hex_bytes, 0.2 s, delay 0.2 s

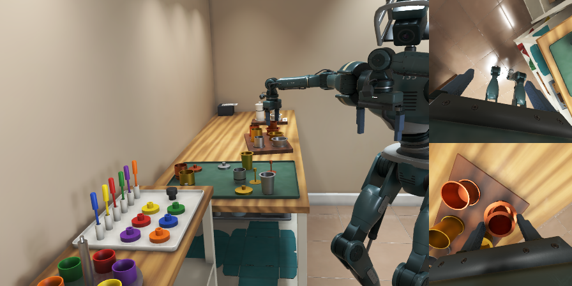R 289 444 2028, -1 100 0, 70 1 72, 68. L 456 285 1063, 0 100 0, -53 0 85, 110. Base. Camera 536, -2 26 97, 100 7 0

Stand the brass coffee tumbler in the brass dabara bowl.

7746C476F8018037D5628800800800800800800000800800800
